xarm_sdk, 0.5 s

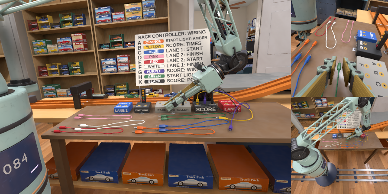R 490 464 60, -82 -11 -56, -14 99 0, 20. Base. Camera 514 -308 303, -17 95 -25, 99 16 -7
arm.set_servo_cartesian([490.2, 463.6, 59.9, 179.8, -56.0, -172.1])
arm.set_gripper_position(96)
base.move(0.0, 0.0, 0.0)

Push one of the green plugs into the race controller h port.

arm.set_servo_cartesian([481.1, 464.3, 41.8, 179.9, -56.0, -172.6])
base.move(0.2, 0.0, 0.0)
